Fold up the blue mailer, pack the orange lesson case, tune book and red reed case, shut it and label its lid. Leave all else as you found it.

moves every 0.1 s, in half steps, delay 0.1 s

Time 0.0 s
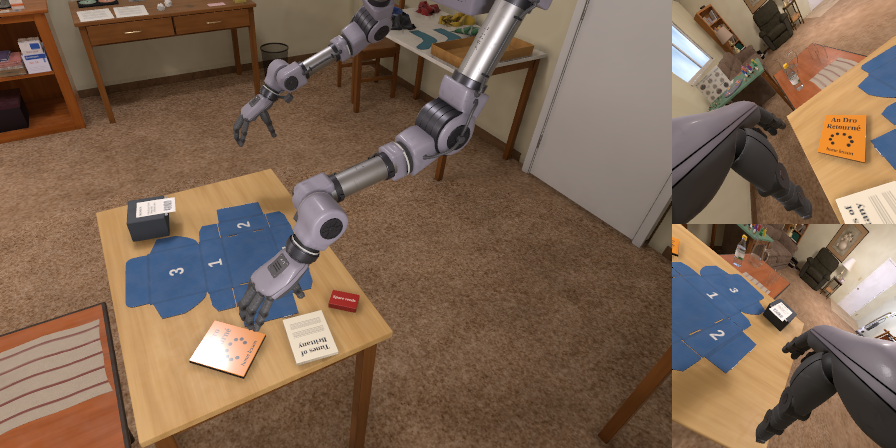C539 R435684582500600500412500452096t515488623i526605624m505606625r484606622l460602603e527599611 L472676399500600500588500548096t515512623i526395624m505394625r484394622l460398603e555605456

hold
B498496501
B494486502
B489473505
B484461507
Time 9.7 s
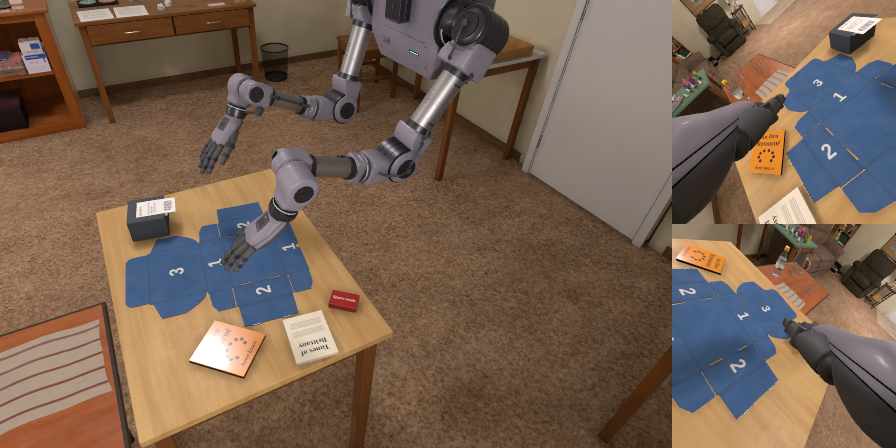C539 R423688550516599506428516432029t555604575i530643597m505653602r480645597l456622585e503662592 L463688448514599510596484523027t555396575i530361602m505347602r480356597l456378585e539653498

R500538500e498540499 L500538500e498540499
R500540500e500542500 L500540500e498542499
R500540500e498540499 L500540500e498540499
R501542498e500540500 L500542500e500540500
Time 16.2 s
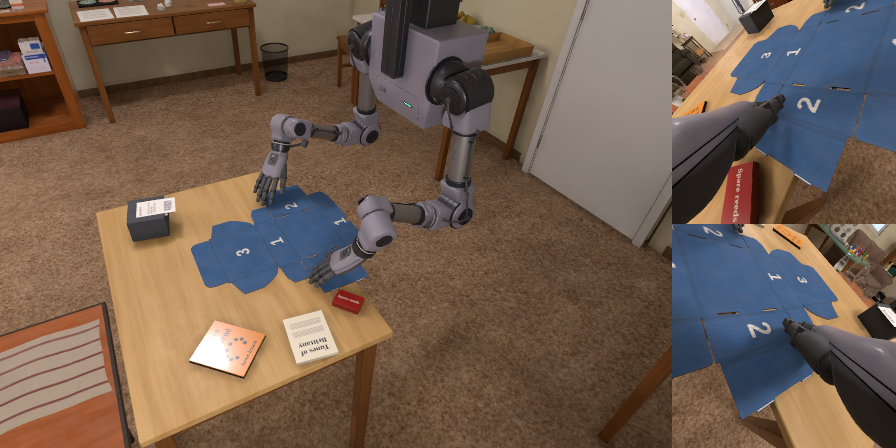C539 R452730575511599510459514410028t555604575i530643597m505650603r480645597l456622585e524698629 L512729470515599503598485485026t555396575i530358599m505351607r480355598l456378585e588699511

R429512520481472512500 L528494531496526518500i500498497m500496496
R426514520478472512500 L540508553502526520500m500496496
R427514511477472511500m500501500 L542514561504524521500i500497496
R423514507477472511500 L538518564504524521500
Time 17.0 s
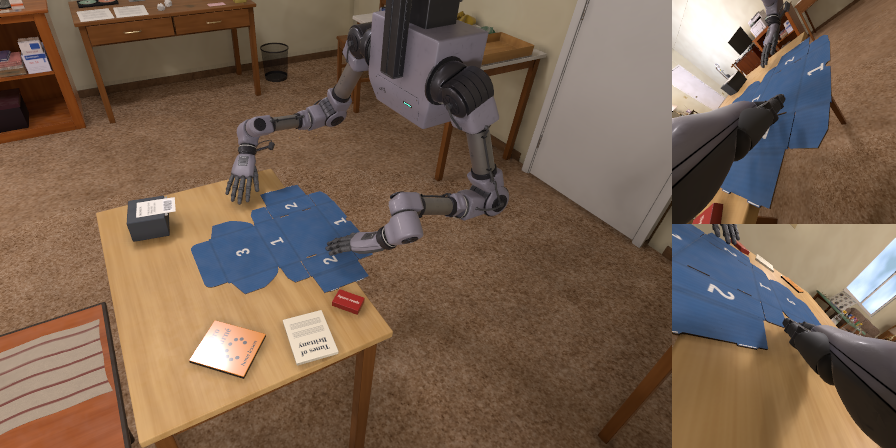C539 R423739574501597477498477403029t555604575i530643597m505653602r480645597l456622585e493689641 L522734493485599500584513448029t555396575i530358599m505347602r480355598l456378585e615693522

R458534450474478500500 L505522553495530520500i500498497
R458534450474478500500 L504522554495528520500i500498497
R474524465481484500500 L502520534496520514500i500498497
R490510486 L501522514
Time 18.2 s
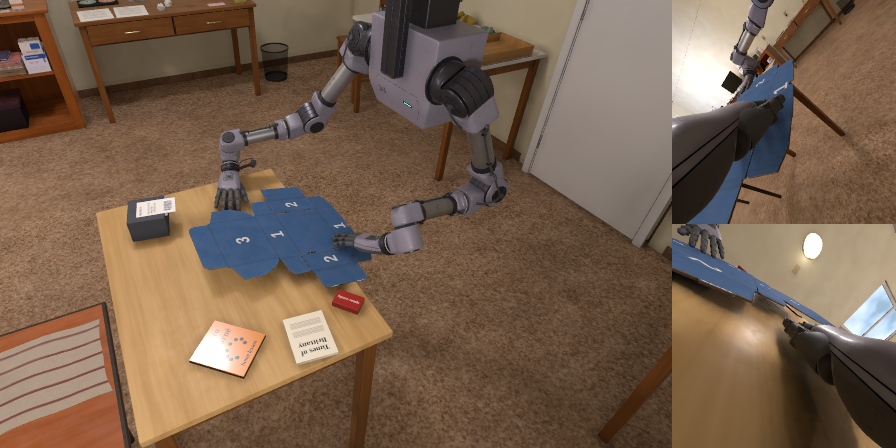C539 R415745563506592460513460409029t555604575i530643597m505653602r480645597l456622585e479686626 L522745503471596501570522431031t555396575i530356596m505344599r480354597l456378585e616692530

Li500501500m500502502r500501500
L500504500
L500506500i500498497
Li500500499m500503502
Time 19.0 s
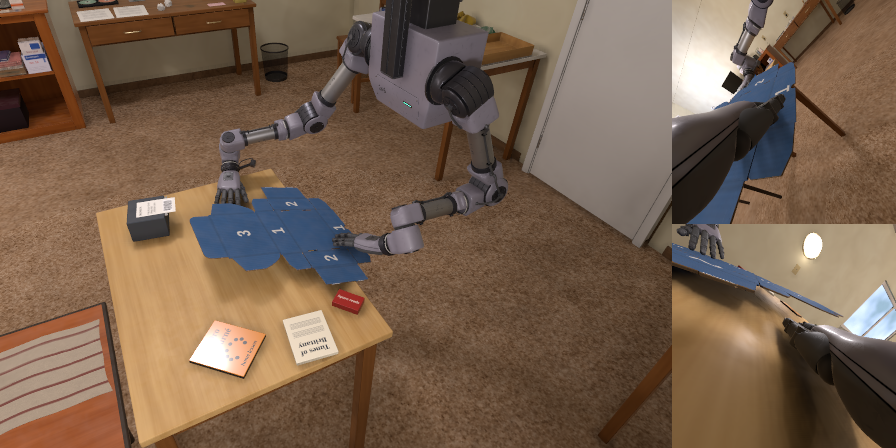C539 R415745563506592460513460409029t555604575i530643597m505653602r480645597l456622585e479686626 L522745503471596501570522431027t555396575i530361603m505347602r480356599l456378585e615692530

Lr500499497
R501500498 Lr500499496
R507500474498494499500
R517502442496486500500 Lm500501502r500499496
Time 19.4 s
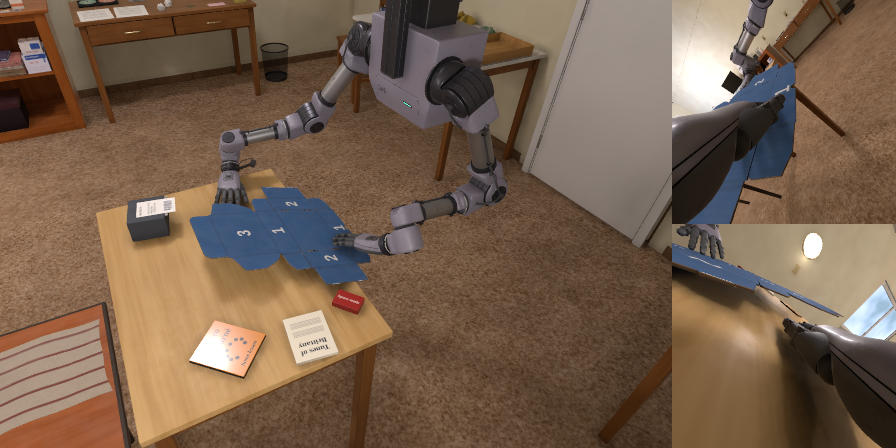C539 R415745563506592460513460409029t555604575i530643597m505653602r480645597l456622585e479686626 L522746503471596501570522431028t555396575i530360601m505347601r480355597l456378585e615692530

R523504425496484500500 Lr500500501
R524504423496484500500 Lm500502503r500499501
R526502427498486499500 L500502500r500501503
R529500426500490500500
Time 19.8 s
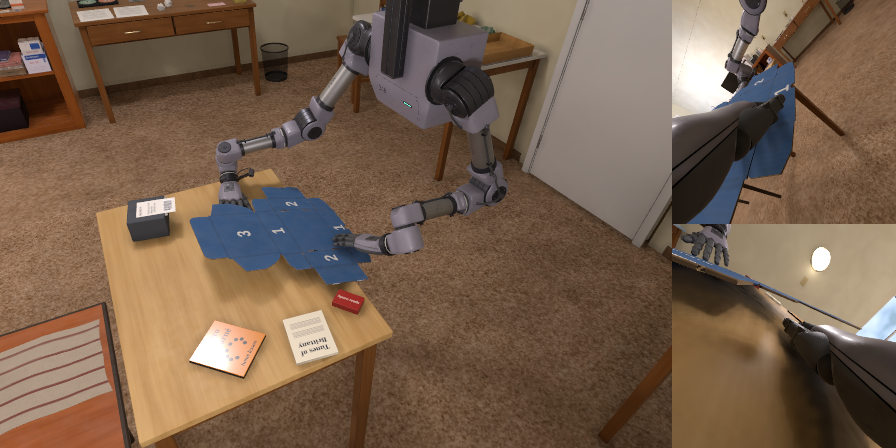C539 R421746545512590458525457413029t555604575i530643597m505653602r480645597l456622585e477686610 L522746503471596501570521431028t555396575i530360601m505346602r480354596l456378585e615692530

R531500427500490500500 Lm500503503r500501501
R531500430500492500500 L500500500
R520500452500494500500 L498488499
R507500481 L500474500
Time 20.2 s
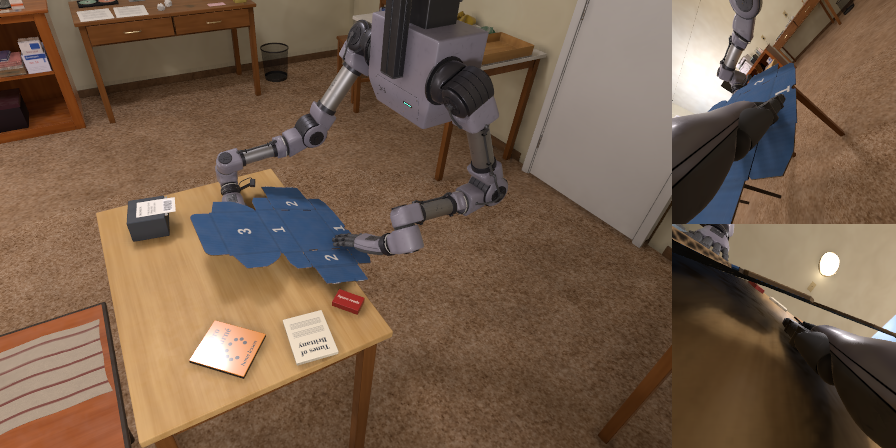C539 R427746531515590459530457415029t555604575i530643597m505653602r480645597l456622585e479686600 L522745503471596501569521431027t555396575i530360601m505348603r480355597l456378585e615692530

L499466502
L498466503501500498500m500499499
L485468512509500496500m500498498
L469476523519500493500m500498498
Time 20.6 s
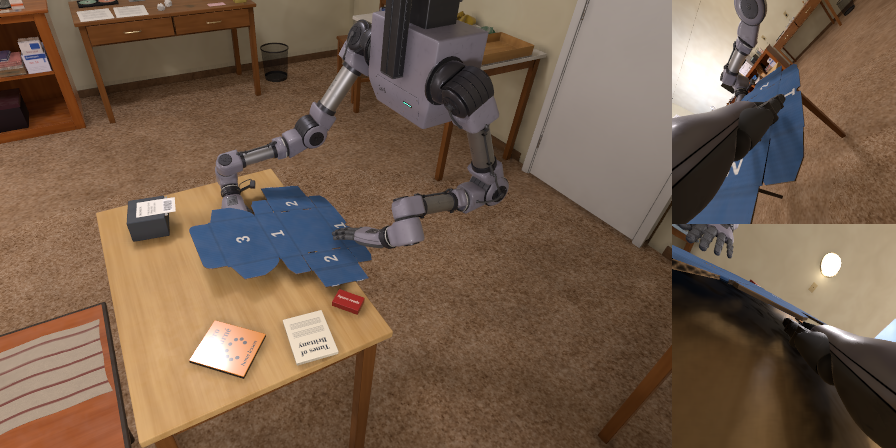C539 R427746530515590459530457415029t555604575i530643597m505653602r480645597l456622585e479686599 L522737504473596503570522432027t555396575i530360601m505348603r480355597l456378585e614692531

R499500502 L446490516521502492500
L427504497516506493500m500499499
L418508485513510494500
L419510483513510494500
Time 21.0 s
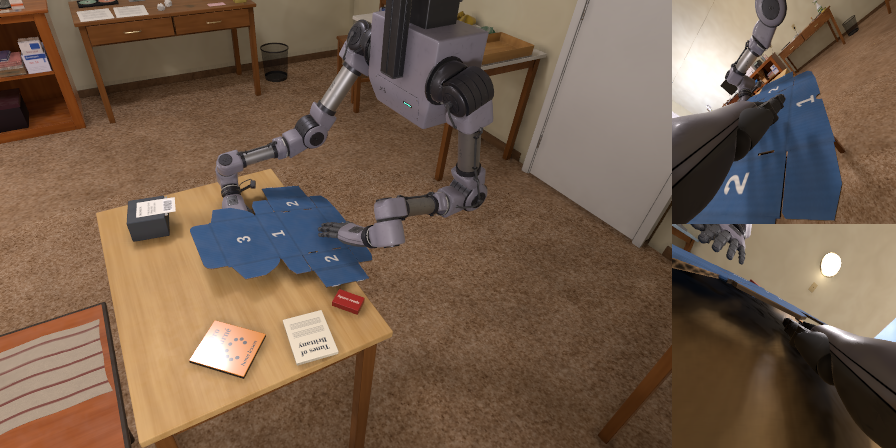C539 R427746531515590459530457415029t555604575i530643597m505653602r480645597l456622585e479686599 L507737505479596517568527432028t555396575i530359601m505347602r480355597l456378585e595698527

L448526489509506496500
L482544496
L503554499
L507556497
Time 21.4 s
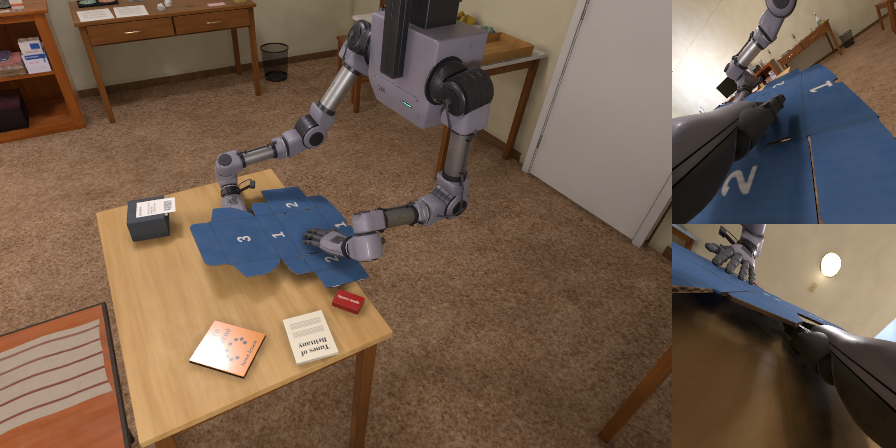C539 R427746531515590459530457415029t555604575i530643597m505653602r480645597l456622585e479686599 L500744504479595522567530432031t555396575i530357598m505344599r480353594l456377584e587699523

R504482500 L508546498
R509460501 Li499504504m500504505
R516452505t500501500 Li499504505
R522454506 Li499505505
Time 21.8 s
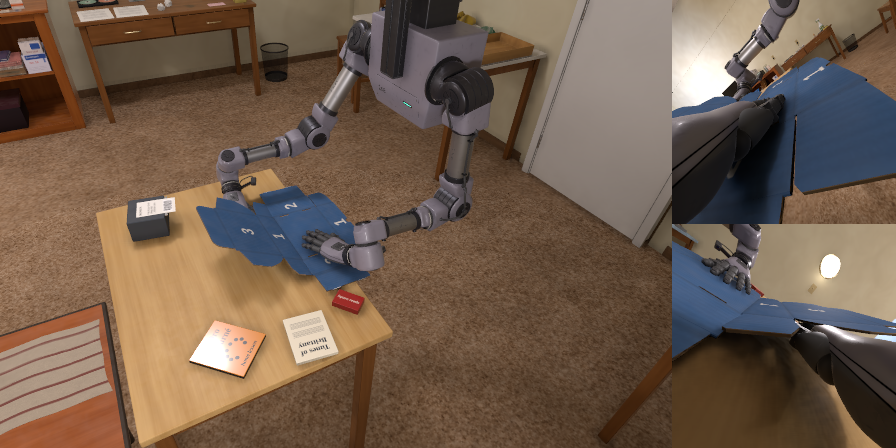C539 R429740531514590459530457415029t554604575i530643597m505653602r480645597l456622585e483689602 L499747504475594525565535433034t555396575i531353592m505341595r479350591l455375581e589699520

R530460509499498497500t501500499 Li499505506m500506508r501506508l501503504
R533468511497496498500 Li499506506m500507509r501507509l501504505
R530494512497494498500t502500499 Lt500499499i499506506m500508510r501508510
R526520511499490497500 Li499507506m500509511r501509510l501505506
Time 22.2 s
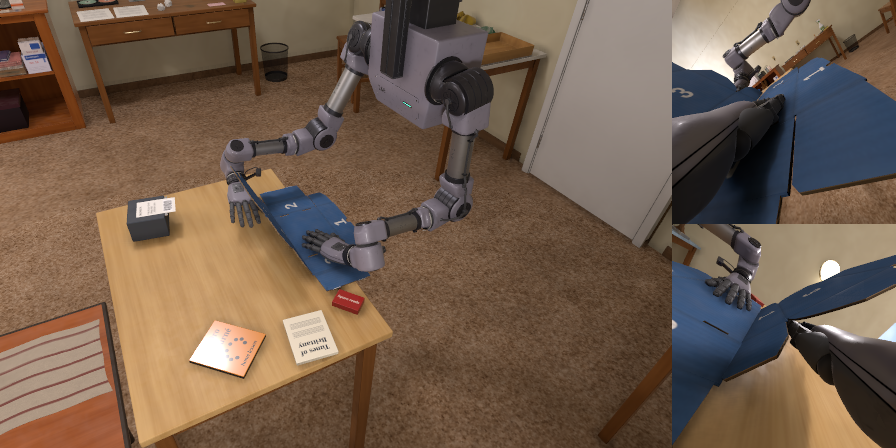C539 R435734533515590458532455416029t554604574i530643597m505653602r480645597l456622585e488692606 L499747504475594525565535433033t555396574i531353593m505342596r479351592l455376583e589699520

R532520513499486497500 Lm500509511r501509511l501505506
R545508518500484500500 Lt501501500i499506505m500510512r501510511l501505506
R554506524500486500500t505498500 Lt501501501i499505504m500511512
R555512525500488500500 Lt500501501i499505505m500512513r501511512
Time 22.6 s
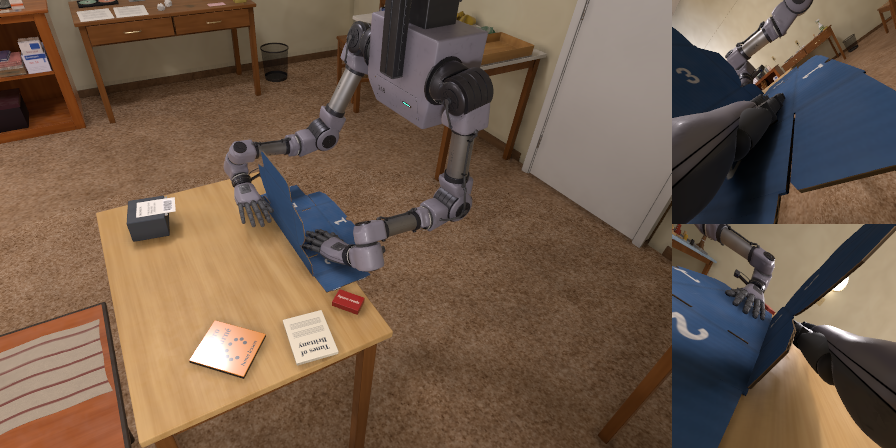C539 R442736536521589460540455420027t550606574i530643597m505653602r480645597l456622585e491693608 L499747504475594525565535432032t556396574i531354592m505343597r480353594l456378585e589699520

R552522523500490500500t507497500 Li499505506m500513514r501512512
R547532519500490500500t510497500 Li499506507r501512513
R534526514t511496500 Lm500513514r501512513
L514526499t499499500i499506507m500514515r501513513
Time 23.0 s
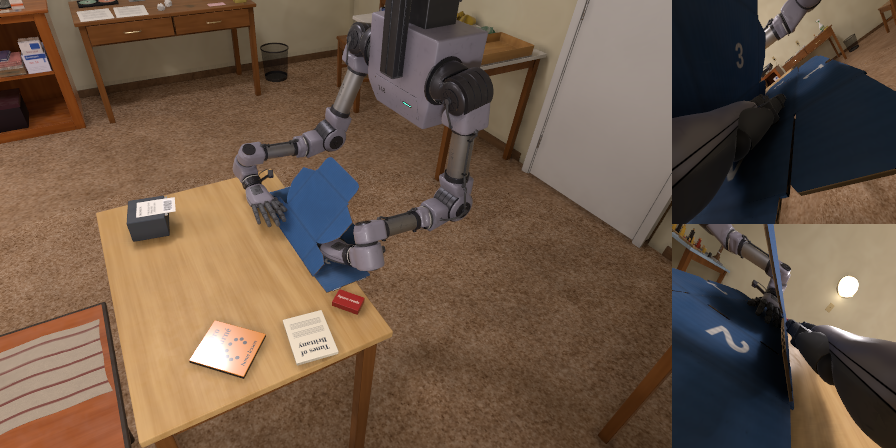C539 R450740539523589461544454423027t550606574i530643597m505653602r480645597l456622585e496695610 L499747504474593525565536432032t556397575i531355593m505344598r480353595l456378586e589699520

R485498502502504501500 Li499506508m500515515
R452486501502512504500t513495500 Lt500499500m500516516r502513513
R429486508502518504500 Ll501503503
R423496518502522504500t507497500 Lt498499500i499507508m500516516r502514513
